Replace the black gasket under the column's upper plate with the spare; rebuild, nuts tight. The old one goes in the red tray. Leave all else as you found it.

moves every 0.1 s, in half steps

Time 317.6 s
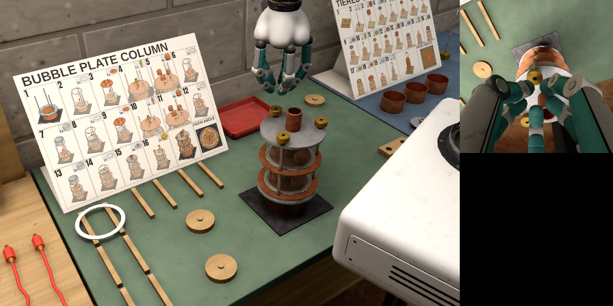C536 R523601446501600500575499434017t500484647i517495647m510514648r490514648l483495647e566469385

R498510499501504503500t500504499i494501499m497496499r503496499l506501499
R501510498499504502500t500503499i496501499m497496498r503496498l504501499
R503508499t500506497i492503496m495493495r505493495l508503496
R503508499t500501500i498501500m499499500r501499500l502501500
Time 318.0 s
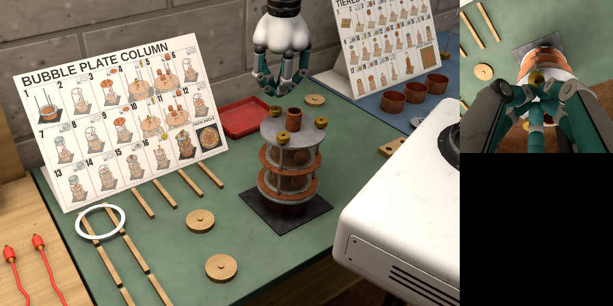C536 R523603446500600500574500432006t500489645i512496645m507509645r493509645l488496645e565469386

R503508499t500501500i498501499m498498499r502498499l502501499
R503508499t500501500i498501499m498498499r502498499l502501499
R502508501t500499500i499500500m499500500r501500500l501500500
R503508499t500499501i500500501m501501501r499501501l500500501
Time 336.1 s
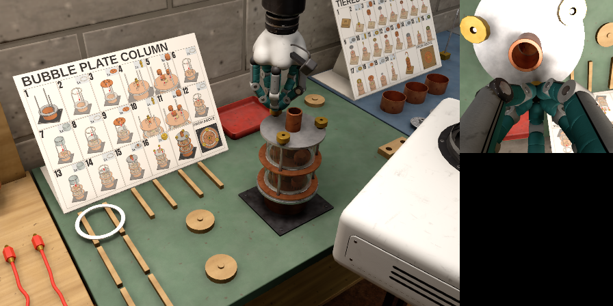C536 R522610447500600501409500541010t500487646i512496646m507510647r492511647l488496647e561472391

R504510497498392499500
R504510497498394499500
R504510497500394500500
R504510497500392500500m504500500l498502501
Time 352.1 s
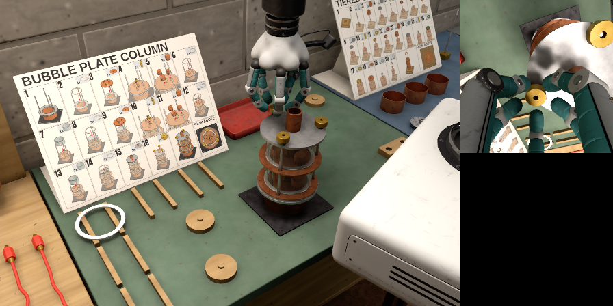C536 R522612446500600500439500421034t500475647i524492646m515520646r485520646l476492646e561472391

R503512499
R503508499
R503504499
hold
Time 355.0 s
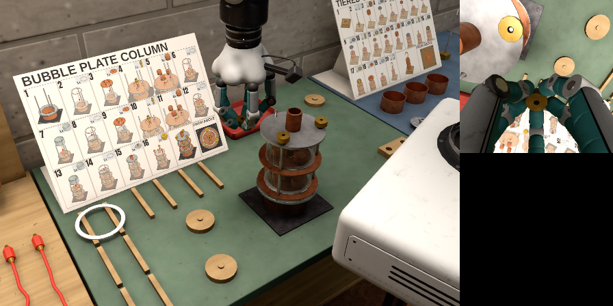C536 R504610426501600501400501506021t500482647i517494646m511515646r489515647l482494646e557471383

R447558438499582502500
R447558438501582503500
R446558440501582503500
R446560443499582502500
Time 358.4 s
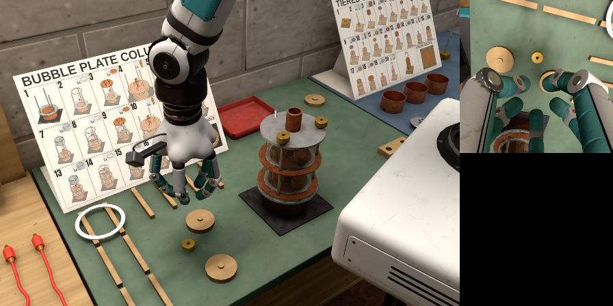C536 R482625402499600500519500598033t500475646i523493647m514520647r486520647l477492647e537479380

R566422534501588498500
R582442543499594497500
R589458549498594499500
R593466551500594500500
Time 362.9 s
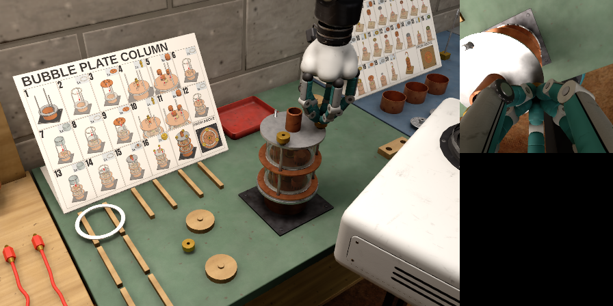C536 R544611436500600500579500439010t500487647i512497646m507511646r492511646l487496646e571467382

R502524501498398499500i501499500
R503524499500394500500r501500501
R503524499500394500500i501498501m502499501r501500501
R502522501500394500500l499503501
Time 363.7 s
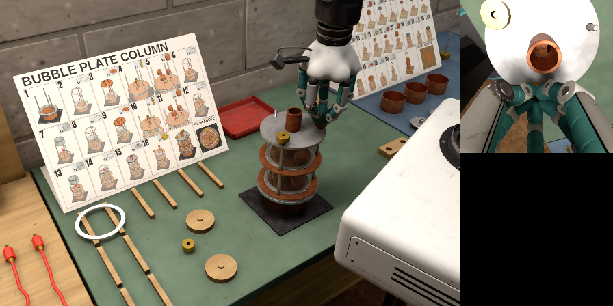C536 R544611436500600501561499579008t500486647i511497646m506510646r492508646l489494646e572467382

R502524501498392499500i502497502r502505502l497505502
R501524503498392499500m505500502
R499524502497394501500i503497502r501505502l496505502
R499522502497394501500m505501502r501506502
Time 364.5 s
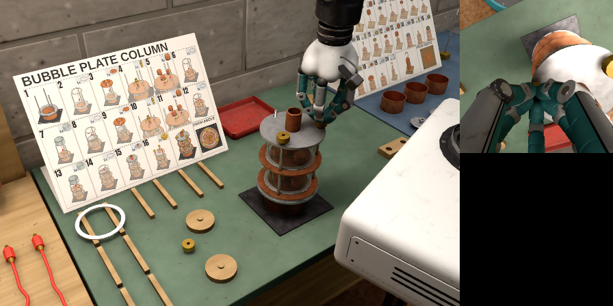C536 R544611436500600501426500567009t500486647i511496646m507509646r493509646l490496646e572467382

R500516500498394499500
R500516500498394499500
R500514500500394500500i504498503l493504503
R500514500500394500500m505502503r499506503
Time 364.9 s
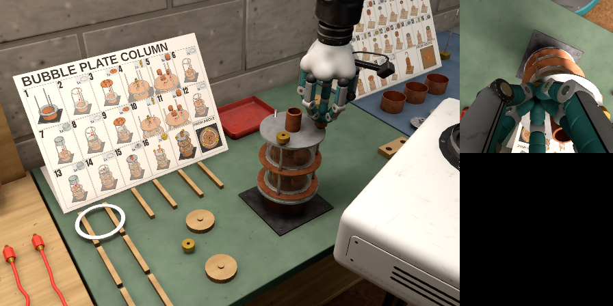C536 R544611436500600501401500484010t500486647i511496646m508510646r494511646l489497646e572467382

R498512499498394499500i505498503m505503503r498505503
R498512499498394499500l492503503
R501512498500394500500l492502503
R501512498500394500500m504503503r497504503
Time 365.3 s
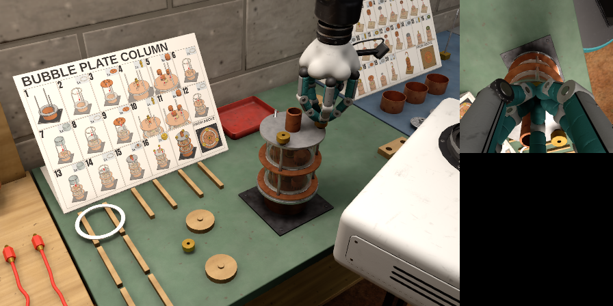C536 R544611436500600500434500425010t500486647i512496646m508510646r494511646l489499646e572467382

R501512498500394500500r496504503l492500503
R501512498500394500500i505499503
R501512498500394500500m504504502l492499502
R503514499500422500500m504504502r496504502
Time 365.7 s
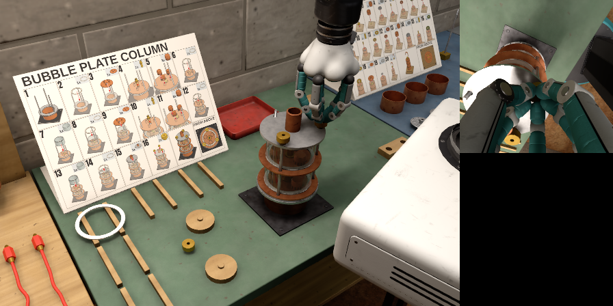C536 R544611436500600500515500401010t500487647i512496647m508510647r494511647l483498648e572467381

R503514499500464500500r495504503l500498500
Rl503499499
Ri506498503m504503503r496503503
Rr495503503l503499499
R503506499m503503503
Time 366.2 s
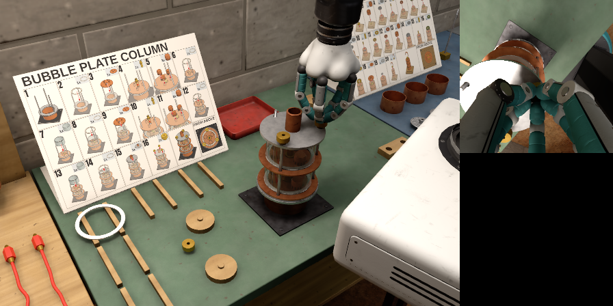C536 R544611436500600500523500403010t500487647i511496647m508510647r493511647l486496647e572467381

R503498499
R503494499500528500500i506498502r495503502
R501496498500570500500i501500500r498501501
R501498498500596500500i497501498m499499498r502498498
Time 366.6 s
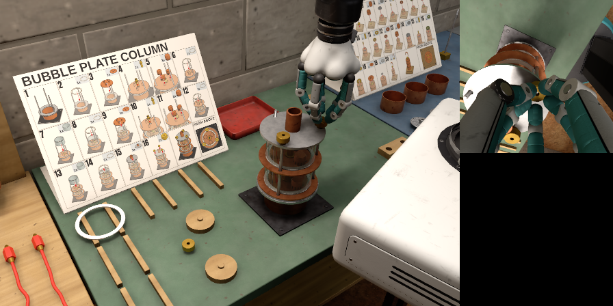C536 R544610436500600500498500400016t500487647i517495649m511513649r489514649l487496647e572467380

R502500501500604500500i496501498m497498498r504497498
R502500501500604500500m497498498
R502498501500604500500i498501499
R501498498500604500500
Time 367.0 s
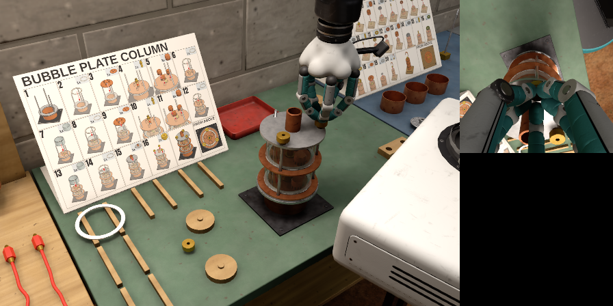C536 R544610436500600500435500424011t500487647i513496647m508511647r492511647l487496647e572467380

R501500498500606500500
R502500501500606500500
R502500501500604500500
R502500501500604500500
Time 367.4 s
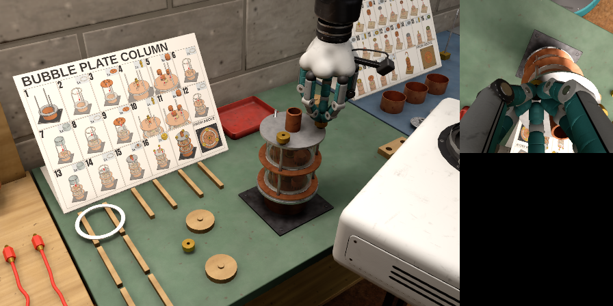C536 R544610436500600500400500503011t500487647i513496647m508511647r492511647l487496647e572467380

R503500499500604500500
R503500499500604500500
R501500498500604500500
R500498500500604500500
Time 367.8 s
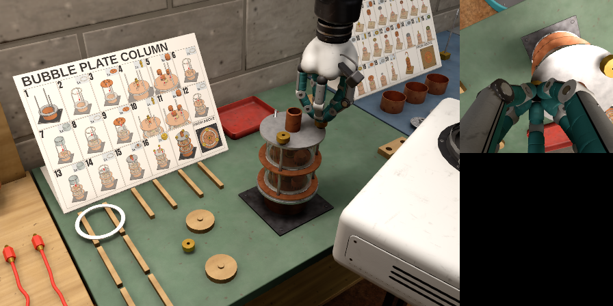C536 R544610436501600500432500573011t500487647i513496647m508511647r492511647l487496647e572467381

R502498501502606501500
R502500501502606501500
R503500499500604500500
R503500499500604500500
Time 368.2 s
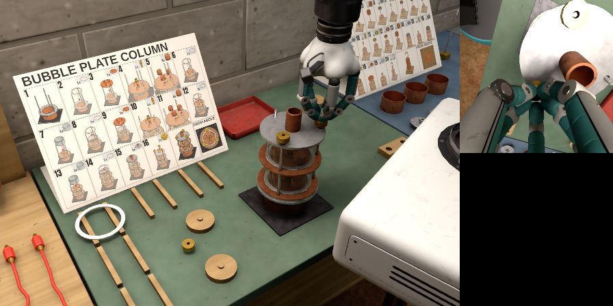C536 R544610436500600500495500600011t500487647i513496647m508511647r492511647l487496647e572467381

R502500501500604500500
R500498500502604501500
R501498498502604501500
R503500499499604502500
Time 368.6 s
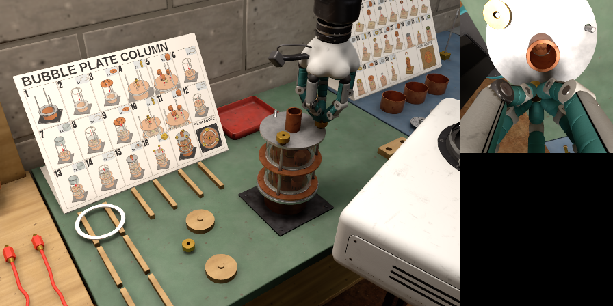C536 R544610436501600501574499567011t500487647i513496647m508511647r492511647l487496647e572467380

R502500501499606502500
R502498501500606500500
R501498498501604498500
R501500498500604500500
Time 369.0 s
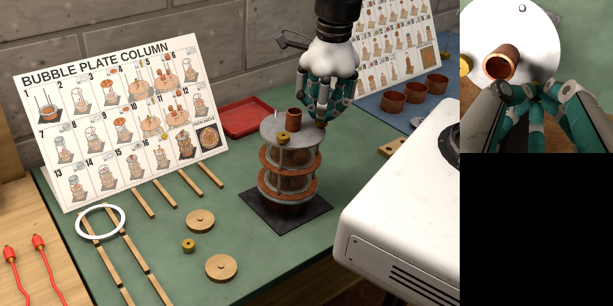C536 R544610436500600500600500494011t500487647i513496647m508511647r492511647l487496647e572467381

R503500499502604501500
R502500501500604500500
R500502500500592500500
R502510501500552500500
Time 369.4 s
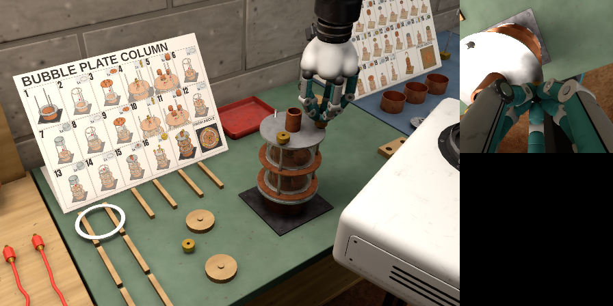C536 R544610436500600500574500433011t500487647i513496647m508511647r492511647l487496647e572467381

R503514499500502500500
R503510499500450500500
R500510500500410500500l501501500
R500510500500394500500r501501500
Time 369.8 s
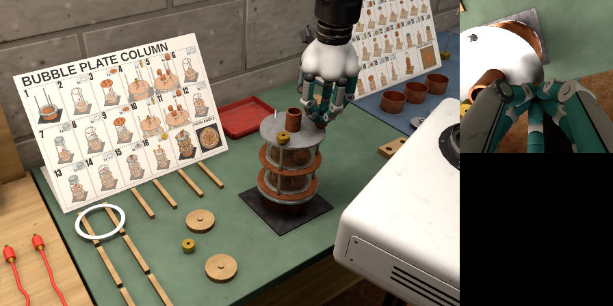C536 R544611436500600500586500449010t500487647i513496646m507510646r492510646l487495647e572467382

R502510501500392500500m501500500
R502510501500394500500
R503510499499394502500l502501499
R503510499499392502500r502502501
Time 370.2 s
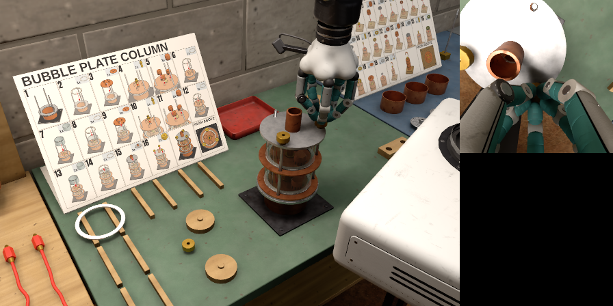C536 R544611436500600501599499516010t500487647i512496646m507510646r491510646l487495647e572467381

R502510501498392499500
R502510501498392499500m502500501l503502498
R502510501500392500500r502503501
R502510501500394500500i499500501
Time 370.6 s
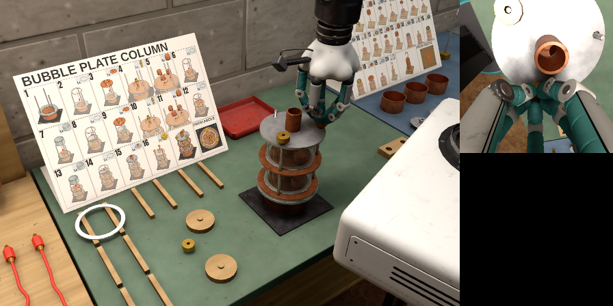C536 R544611436500600500558500582009t500487647i512496646m507510646r492509646l487495647e572467381

R502510501498394499500r503503501l503503498
R502510501498392499500i499501501l504503498
R502510501500392500500m502501501r502503501
R502510501500392500500i500501501r502504501l505503497
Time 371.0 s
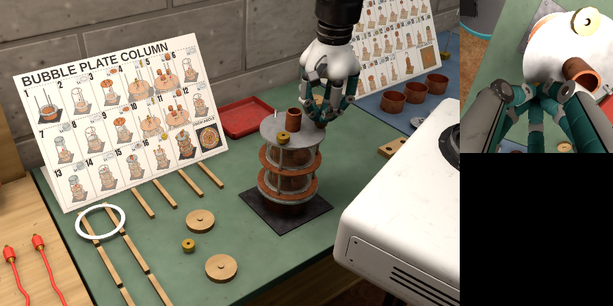C536 R544611436500600500482500598009t500487647i512496647m507510646r492509646l486495647e572467381

R502510501499392497500m501500501
R501510503499392497500
R501510503500394500500m500500501
R501510503500394500500m500501500r501502501l506503497
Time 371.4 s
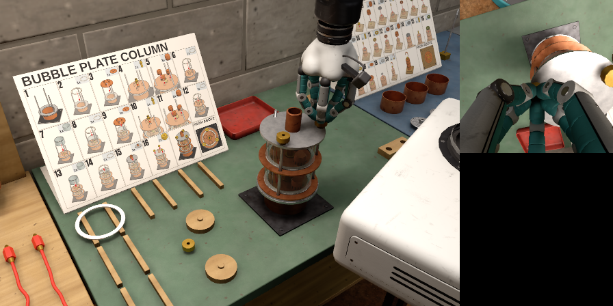C536 R544610436500600500417500556009t500487647i512496647m507510647r493510647l486495647e572467381

R501510503501392498500m500501500r499500500l506503496
R501510503501392498500l506504496
R499510502500392500500l506504496
R499510502500392500500
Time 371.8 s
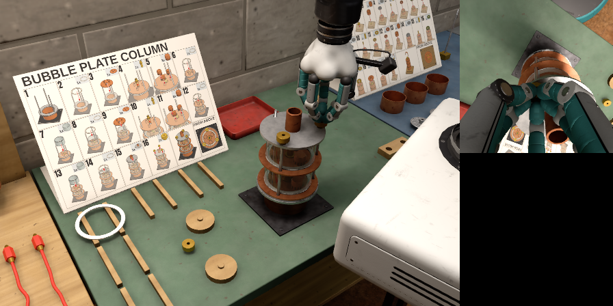C536 R544610436500600500404500471010t500487647i512497647m507511647r493510646l486495647e572467381

R499510502502394501500i500499500l507504496
R499510502502394501500
R499510502500392500500i500499500
R500510500500392500500
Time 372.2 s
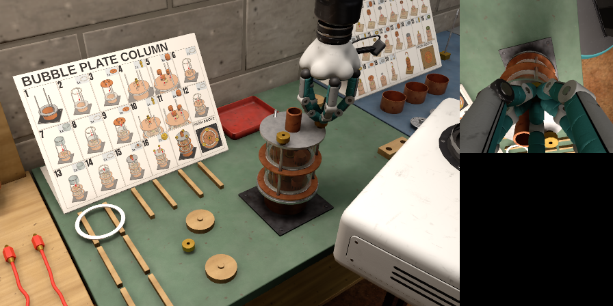C536 R544610436501600500453500412010t500487647i513497647m508511646r493511646l487495647e572467382

R500510500500392500500m500499500l507505495
R500510500499396502500
R500510500499428502500i499498501l508505496
R500510500500470500500r499500501l508505496
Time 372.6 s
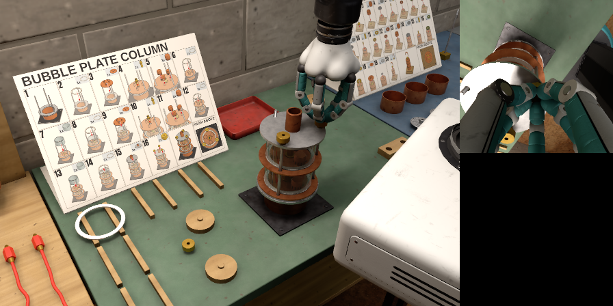C536 R544610436500600500520500402010t500487647i513497646m508511646r493511646l487496647e572467382

hold
Rm499499500l508504495
Ri499497500r498499501
R503504499
R503496499499500502500l508504495
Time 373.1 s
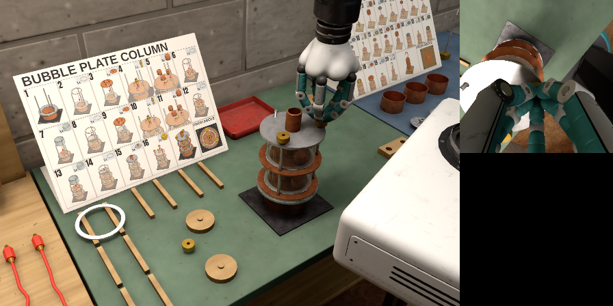C536 R544610436501600500522500402010t500487647i512495647m508510647r493510647l490497645e572467381

R503494499501534503500l504502498
R500496500502576501500i500501500r499499499l498499501
R500498500500598500500r500499499l497498502
R502498501500604500500r501499499l497498502
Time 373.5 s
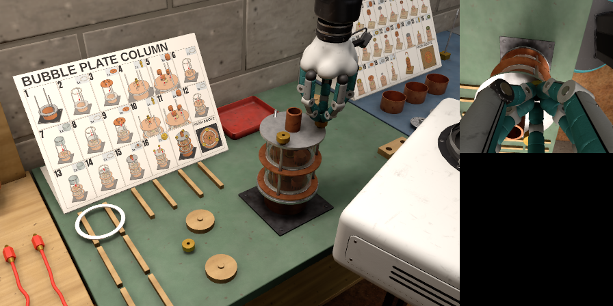C536 R544610436500600500466500406011t500487647i512496647m507510647r492511647l490497646e572467380

R503498499500606500500
R503500499500604500500
R500500500500604500500
R500500500500604500500
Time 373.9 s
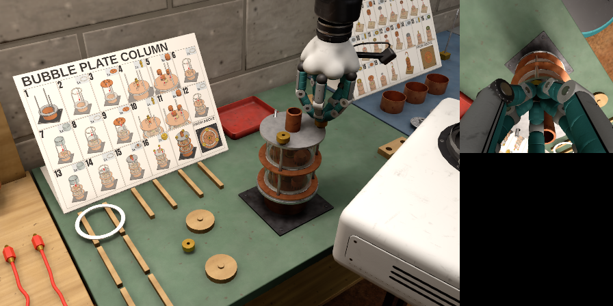C536 R544610436500600500409500458010t500487647i512496647m507510647r492511647l489496646e572467380

R503500499500604500500
R503500499500604500500
R502498501500606500500
R502498501500606500500
